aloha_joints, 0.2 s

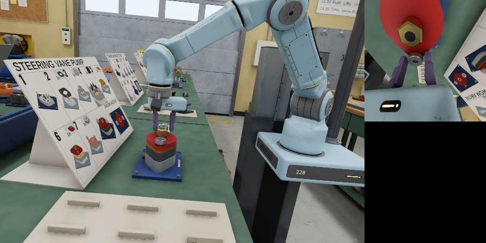R joints 47 45 -40 91 15 66 51, 238 -529 98, 0 0 -100, 24 -97 0, 37. Torso joints 528. Camera 906 -478 312, -96 3 -28, 0 100 9
[0.816, 0.791, -0.699, 1.589, 0.270, 1.155, 0.883, 0.51, 0.528]

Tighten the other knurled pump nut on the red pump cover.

[0.877, 0.749, -0.563, 1.595, 0.169, 1.101, 0.523, 0.51, 0.528]
